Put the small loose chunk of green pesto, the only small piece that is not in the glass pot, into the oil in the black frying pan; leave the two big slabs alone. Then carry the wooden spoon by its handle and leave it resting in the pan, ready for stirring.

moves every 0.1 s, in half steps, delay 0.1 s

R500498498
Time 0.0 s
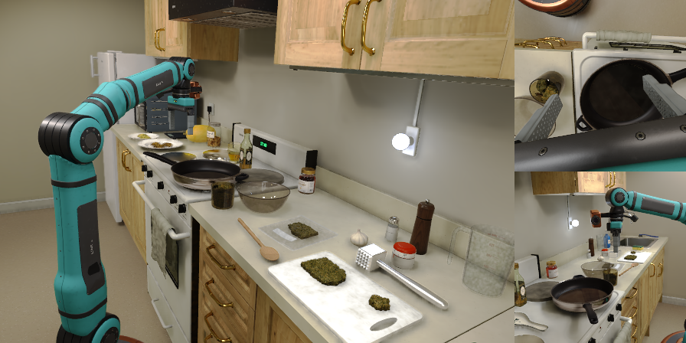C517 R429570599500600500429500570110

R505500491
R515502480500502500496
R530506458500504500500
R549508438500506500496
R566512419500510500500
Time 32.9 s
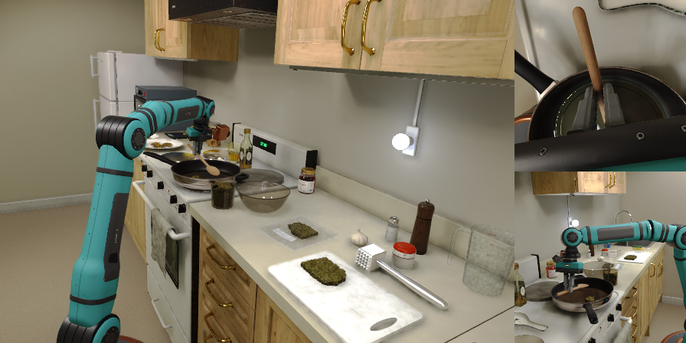C517 R435608664485597521582500558011

R500496498
hold
R503496496
hold
R503494494
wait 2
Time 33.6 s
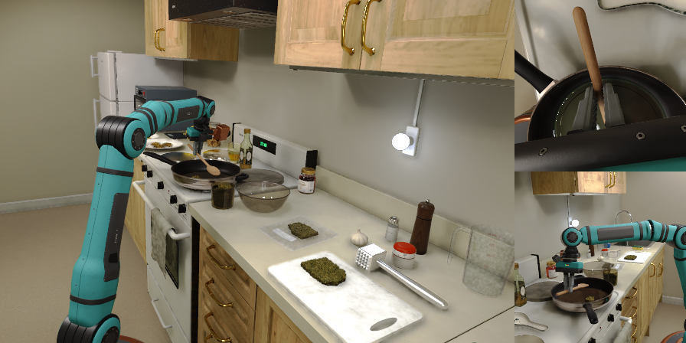C517 R436608663485597521582500558011

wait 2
R500504498
R500512498
R500524498
R499530496502500502500
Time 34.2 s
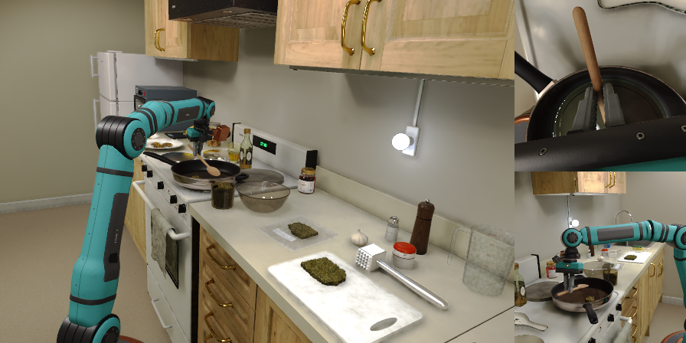C517 R436610663485597521582500558011

R499530496
R499522496
R501514496
R500508498
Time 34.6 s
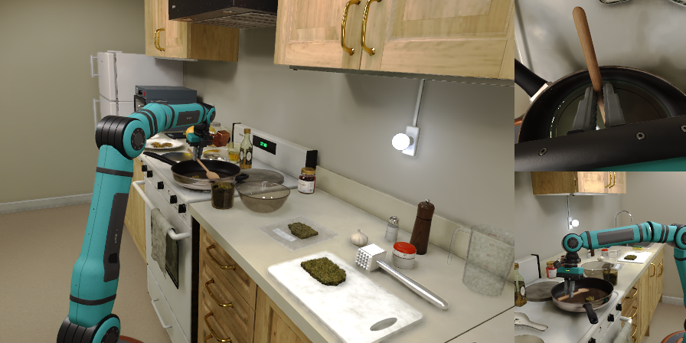C517 R436615663484596522582500558011

R501506496
R500504498
R501504496
R500502498
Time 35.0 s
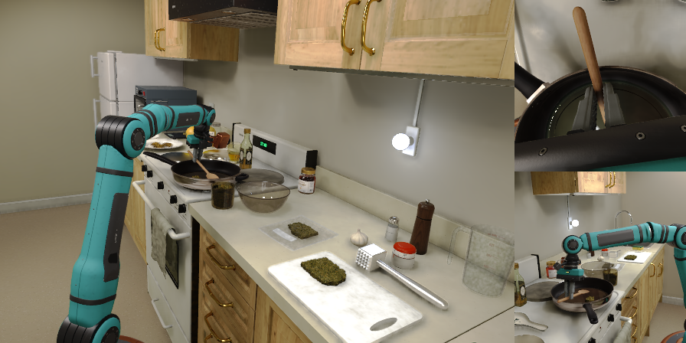C517 R436617663484596522582500558011

R501502496
R500502498
R501502496
R500502498
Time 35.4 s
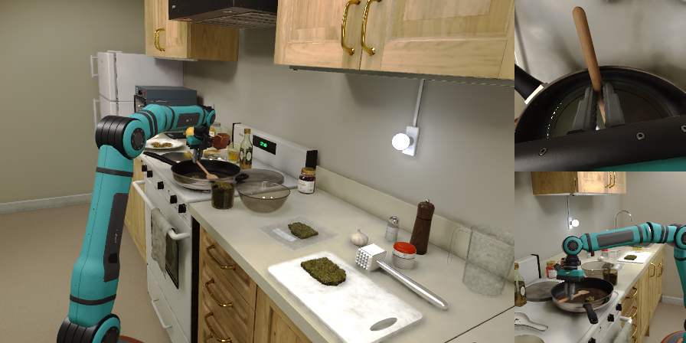C517 R436618663484596522582500558011

R499502496
R498504498
hold
hold
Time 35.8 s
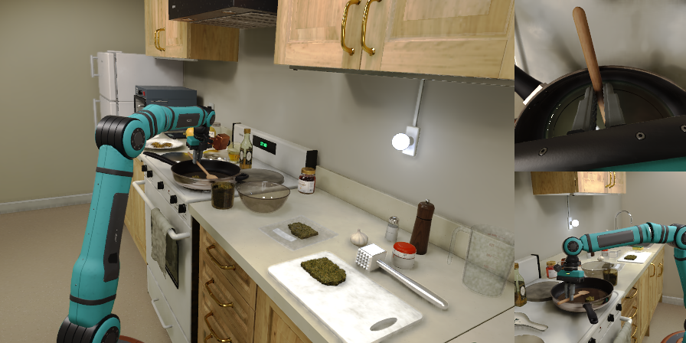C517 R436618663484596522582500558011

R500502498500500500525
hold
R500498498
hold
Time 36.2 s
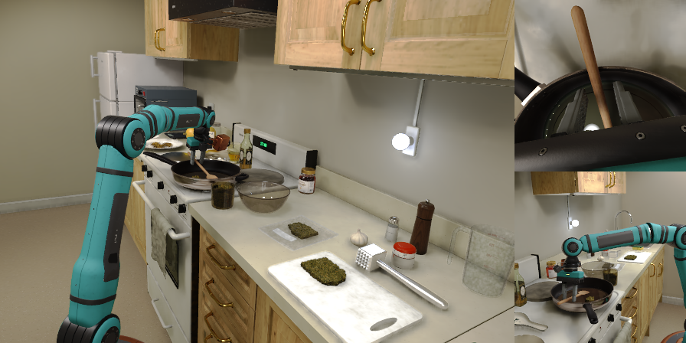C517 R436619663484596522582500558036

hold
R501484496
R501470496500500500507
R501444496
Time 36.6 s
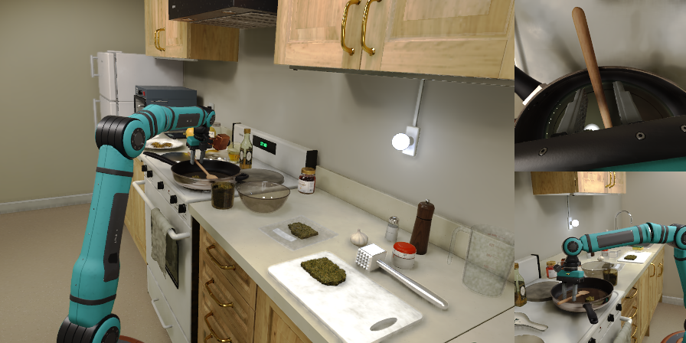C517 R436617663484596522582500558043

R500424498500500500522
R500402498
R498390498502500500516
R498390498
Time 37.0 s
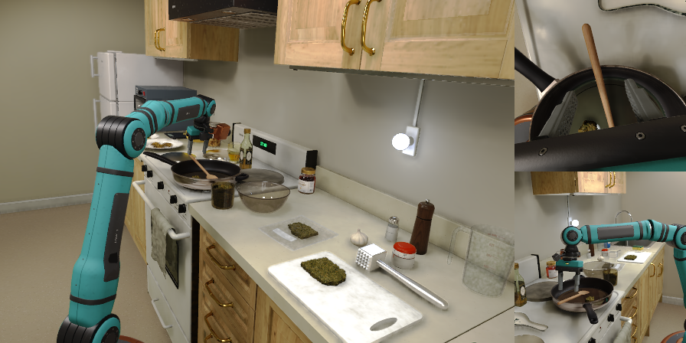C517 R436602663485596522582500558080

R498400498
R500424498
R501446496
R501470496
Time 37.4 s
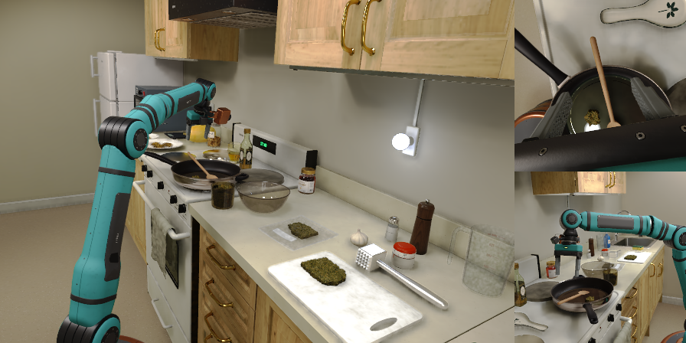C517 R436588663485596522582500558080

hold
hold
hold
hold
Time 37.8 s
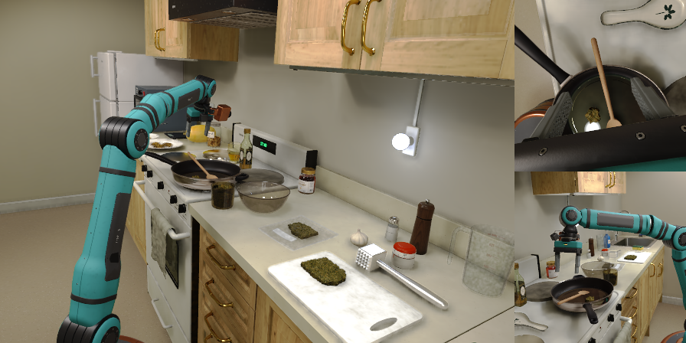C517 R436586663484596522582500558080

hold
hold
hold
hold
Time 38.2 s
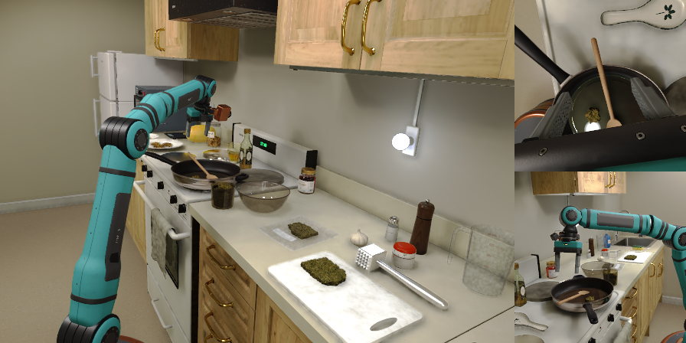C517 R436586663484596522582500558080

hold
hold
hold
hold
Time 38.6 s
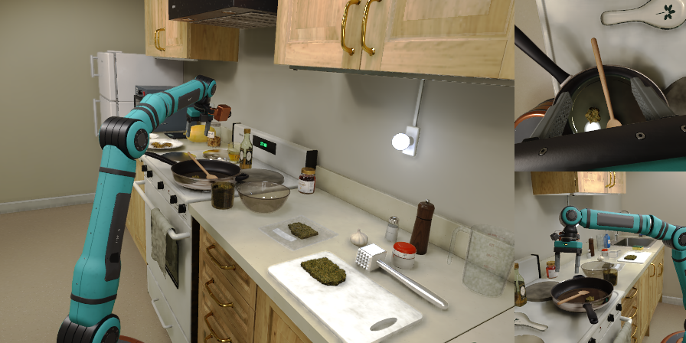C517 R436586663484596522582500558080

done
